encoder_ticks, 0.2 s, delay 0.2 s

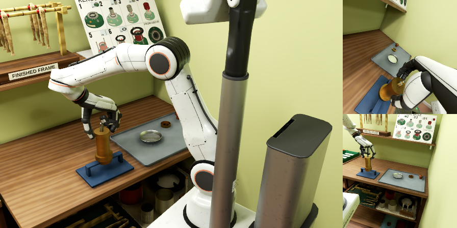R joints -12 20 96 -66 98 91, 589 -24 198, -1 -2 -100, -14 -99 2, 66, tips 21 23 176, 34 110 178, 9 110 178, -14 57 94, -30 55 85. Torso joints 471. Base. Camera -371 759 923, 54 -69 -47, -78 -62 2
1908,2271,3146,1303,3162,3086,66,21,23,176,34,110,178,9,110,178,-14,57,94,-30,55,85,471,0,0,2048

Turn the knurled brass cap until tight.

1927,2106,3360,1334,2761,2928,66,22,24,176,34,110,178,9,111,178,-14,57,94,-30,56,85,471,0,0,2048
